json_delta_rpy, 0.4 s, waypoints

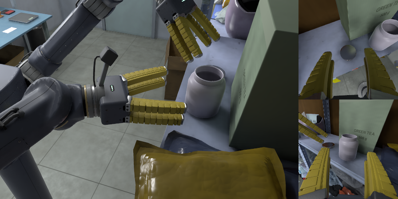R 693 -81 1574, 87 49 -5, 49 -87 -1, 96. L 737 101 1589, 70 -26 -67, -34 -94 0, 86. Camera 733 -470 1888, -18 74 -65, 96 26 3

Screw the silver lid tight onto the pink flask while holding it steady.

{"right": {"position": {"x": 25.7, "y": 14.5, "z": -1.8}}, "left": {"position": {"x": 13.8, "y": -4.2, "z": -16.4}}}
